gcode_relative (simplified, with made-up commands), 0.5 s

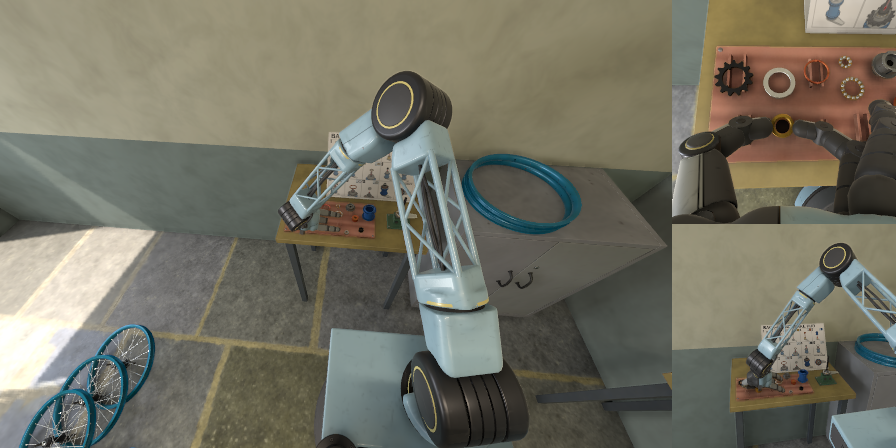R 672 371 27, 59 -4 -81, -7 -100 0, 24, tips 0 -26 158, 30 113 166, 0 21 160, -30 119 162. Camera 14 209 867, 61 5 -79, 8 -100 0

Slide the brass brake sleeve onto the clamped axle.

G91 G1 X0.1 Y-1.4 Z16.1 A0.0 B0.0 C0.0 S9.2
M100 (index) 0.0 -12.2 6.8
M100 (ring) 0.0 -2.1 1.7
